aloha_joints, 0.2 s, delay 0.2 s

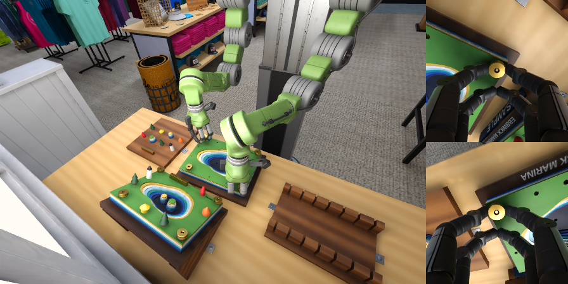R joints -5 -12 40 90 113 156 43, 449 -166 66, 3 0 -100, 26 96 0, 19, tips 18 -18 147, 18 17 147, -18 6 143, -18 -6 143. L joints -13 19 31 57 133 133 -6, 582 72 66, 1 -4 -100, 87 49 -1, 19, tips 19 17 146, 18 -18 147, -18 -6 143, -18 6 143. Torso joints 760. Base. Camera 873 235 622, -55 -44 -71, -54 83 -10
[-0.229, 0.332, 0.539, 0.987, 2.318, 2.323, -0.101, 0.15, 0.019, 0.017, 0.146, 0.018, -0.018, 0.147, -0.018, -0.006, 0.143, -0.018, 0.006, 0.143, -0.091, -0.215, 0.690, 1.577, 1.968, 2.720, 0.759, 0.15, 0.018, -0.018, 0.147, 0.018, 0.017, 0.147, -0.018, 0.006, 0.143, -0.018, -0.006, 0.143, 0.760, 0.000, 0.000, 0.000]

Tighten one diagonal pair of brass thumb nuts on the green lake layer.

[-0.233, 0.304, 0.584, 0.968, 2.321, 2.323, -0.358, 0.03, 0.019, -0.002, 0.138, 0.018, 0.009, 0.134, -0.018, 0.007, 0.136, -0.018, -0.007, 0.136, -0.088, -0.201, 0.657, 1.604, 1.930, 2.755, 0.918, 0.03, 0.019, -0.007, 0.143, 0.018, 0.004, 0.142, -0.018, 0.004, 0.142, -0.018, -0.004, 0.142, 0.760, 0.000, 0.000, 0.000]
